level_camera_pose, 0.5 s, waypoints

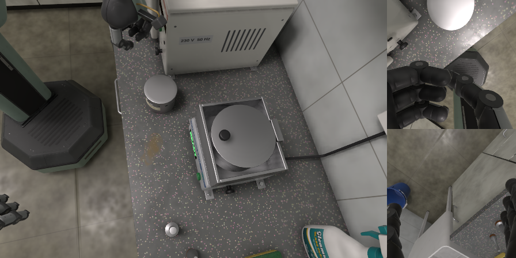R -285 445 -45, 0 100 0, 55 0 84, 126, tips 0 -75 145, 23 74 147, 0 74 147, -23 74 147. L -91 473 391, 0 100 0, -55 0 -84, 0, tips 0 -1 144, 23 -10 109, 0 -13 114, -23 -10 109. Camera 1547, 12 93 35, 99 -13 0
R429611239500600500555500584126t500500500i500500500m500500500r500500500 L477618348500600500445500416000t500500500i500500500m500500500r500500500

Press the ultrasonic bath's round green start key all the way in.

L479622338513599498444506417000t500501500i500499499m500501495r500499500
